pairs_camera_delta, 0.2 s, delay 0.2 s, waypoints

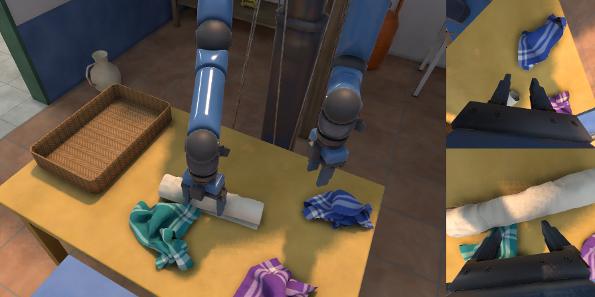R -50 149 899, -2 69 72, 92 30 -26, 84. L 241 65 854, -2 69 72, 28 70 -66, 41. Base. Camera 810, 2 -69 -72

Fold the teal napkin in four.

R: position x=-8 y=-3 z=-13 rotation rx=-0.1 ry=+0.5 rz=+0.5 grip=-4 | L: position x=+0 y=+0 z=+0 rotation rx=+0.4 ry=+0.2 rz=+0.4 | base forward=+0 left=-1 turn_left=+0.0
